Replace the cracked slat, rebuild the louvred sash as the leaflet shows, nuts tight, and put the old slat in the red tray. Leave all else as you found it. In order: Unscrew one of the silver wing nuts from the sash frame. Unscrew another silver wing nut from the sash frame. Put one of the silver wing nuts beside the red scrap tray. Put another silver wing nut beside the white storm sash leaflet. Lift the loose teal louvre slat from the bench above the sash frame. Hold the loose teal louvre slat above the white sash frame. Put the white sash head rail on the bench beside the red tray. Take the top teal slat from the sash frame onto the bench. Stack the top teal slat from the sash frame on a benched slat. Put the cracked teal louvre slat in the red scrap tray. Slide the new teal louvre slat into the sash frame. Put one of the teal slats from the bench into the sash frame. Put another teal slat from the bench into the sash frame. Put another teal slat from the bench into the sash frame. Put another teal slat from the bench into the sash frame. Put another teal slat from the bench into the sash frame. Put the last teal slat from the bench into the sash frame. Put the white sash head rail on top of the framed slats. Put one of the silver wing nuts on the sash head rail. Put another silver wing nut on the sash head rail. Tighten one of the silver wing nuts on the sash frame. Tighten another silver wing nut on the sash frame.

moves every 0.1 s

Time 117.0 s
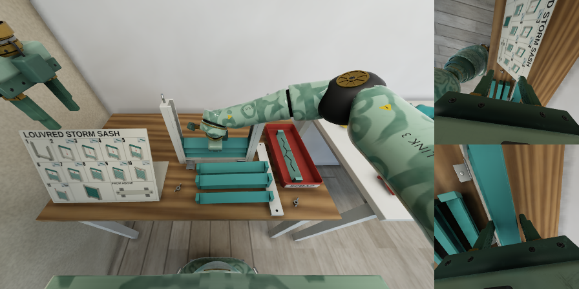C550 R498618353500591542501458591053e558536307 L415552311500600499500501600053e370514258 E500550

R501478487
R507479475
R513488463500500499500
R518500457500500497500
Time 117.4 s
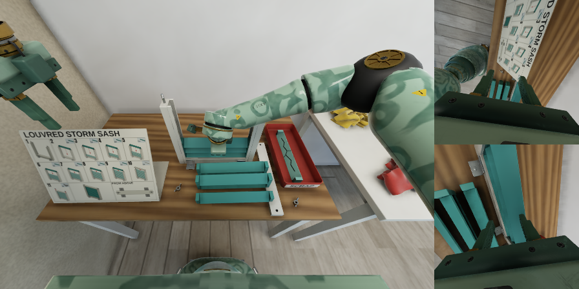C550 R501611341501590543500457590053e563528306 L415552311500600499500501600053e370514258 E500550

R521511455500500497500
R524517455500500497500
R525520457500500497500
R523522464500500497500
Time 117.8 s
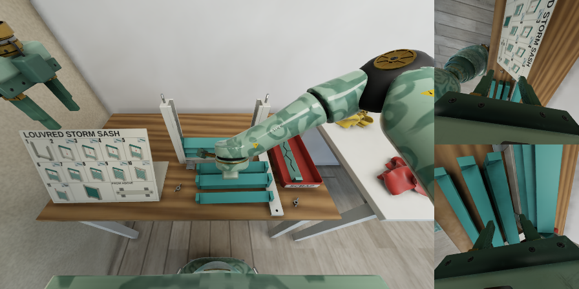C550 R511618323504590543498457590053e567528306 L415552311500600499500501600053e370514258 E500550

R518524471
R511525481
R505523489500500499500
R501514495
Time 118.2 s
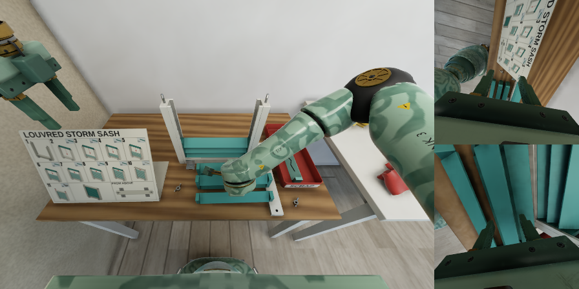C550 R515628316506590543497457590053e567534306 L415552311500600499500501600053e370514258 E500550

hold
hold
hold
R501506503
R501512506
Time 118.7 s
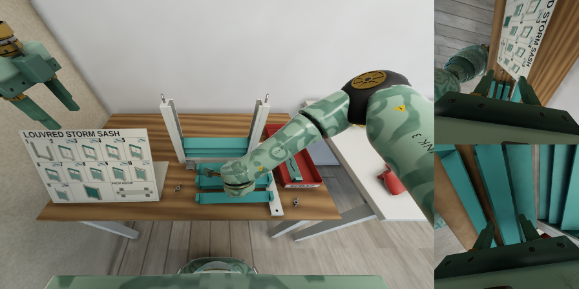C550 R515630316506590543497457590053e567536306 L415552311500600499500501600053e370514258 E500550

R502515507
R502513506
R501507503
R500502501
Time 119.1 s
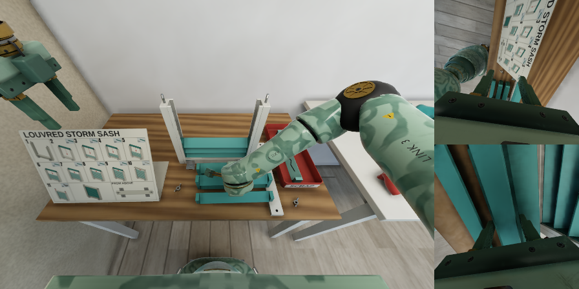C550 R516635319506590543497457590053e567540306 L415552311500600499500501600053e370514258 E500550

hold
R500500499500500500460
R500500499500500500460
R500499499500500500490
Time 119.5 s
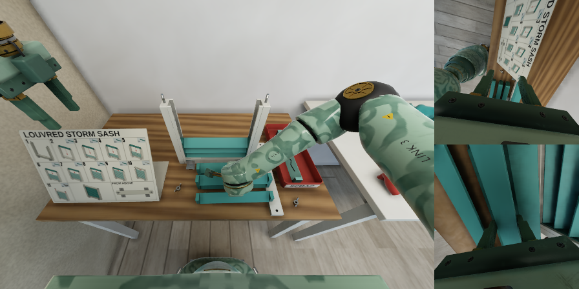C550 R515635318506590543497457590043e567540306 L415552311500600499500501600053e370514258 E500550

R500499500500500500490
R500497500500501500490
R500486500
R500473500
R499459501
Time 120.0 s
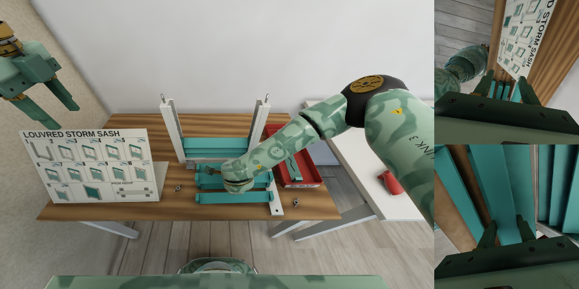C550 R515629319506590543498457590043e568536306 L415552311500600499500501600053e370514258 E500550

R498451503500500500500e508461496
R496447508500500501500e507459493
R494446512e509462492
R493447513500500501500e509466491
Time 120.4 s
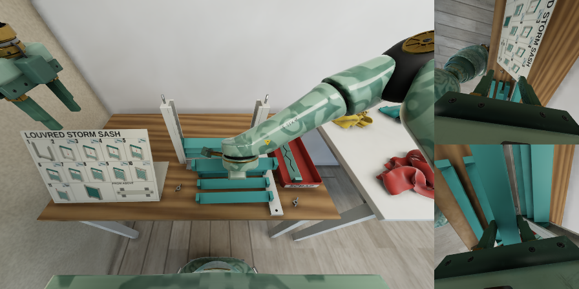C550 R514608322505590543499457590043e571520304 L415553312500600499500501600053e370514258 E500550

R492448514
R492447515500499501500
R493447514
R493447514500500501500
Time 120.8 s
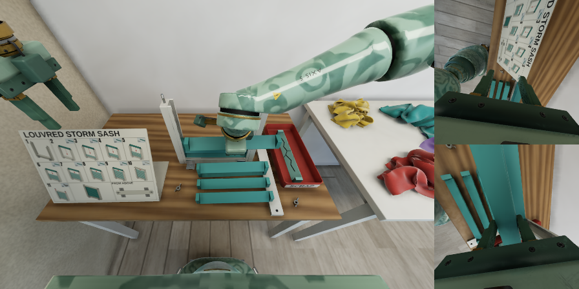C550 R510585328503590543498457590043e574507299 L415552311500600499500501600053e370514258 E500550

R492448514
R491449516500500502500
R490451519
R486460528
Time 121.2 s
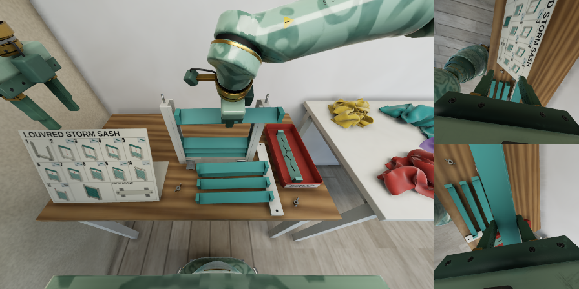C550 R507564335501591542499458591043e574498295 L415552311500600499500501600053e370514258 E500550

R482471535501500501500
R480486539501500502500
R482500536
R488512524
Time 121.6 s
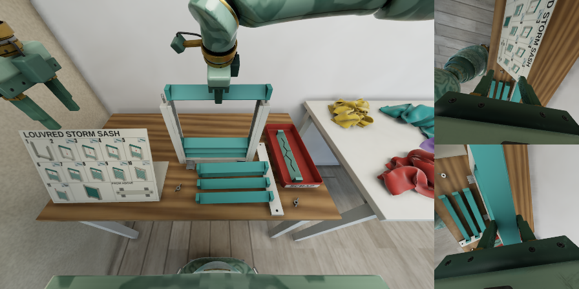C550 R499557350500591542500458591043e565499297 L415552311500600499500501600053e370514258 E500550

R494517512
R499512504
hold
hold
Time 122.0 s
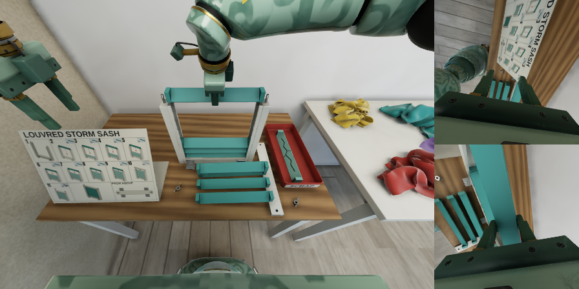C550 R498561353500590543500457590043e562502298 L415552311500600499500501600053e370514258 E500550

hold
R500501499501500500500
R500502498502500500500
R500504498502500500500
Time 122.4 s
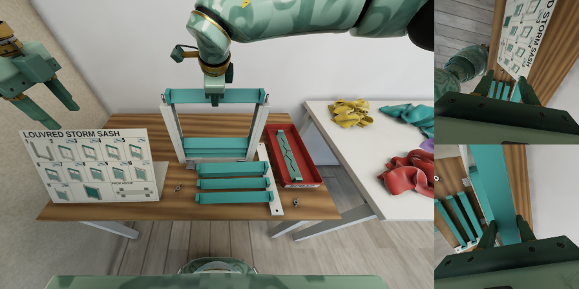C550 R498562353500589545500455589043e563502298 L415552311500600499500501600053e370514258 E500550

R501505499
R501507500
R500506500
R500503499
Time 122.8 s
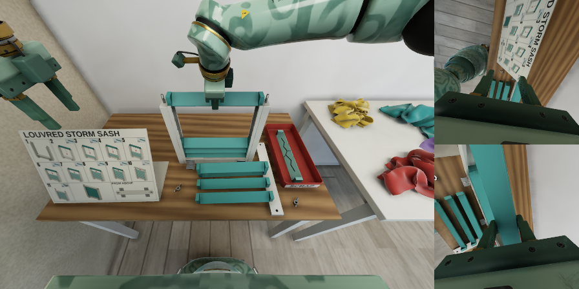C550 R498565353500589545500455589043e563503299 L415552311500600499500501600053e370514258 E500550

hold
hold
hold
R500511500
R500524500
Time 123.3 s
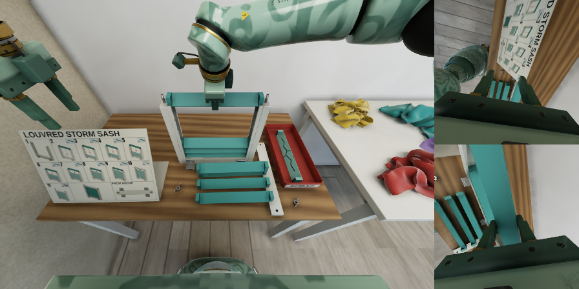C550 R498567353500589545500455589043e563504300 L415552311500600499500501600053e370514258 E500550

R500538499499500500500
R500545499
R500549499499500500500
R500549499499500500500
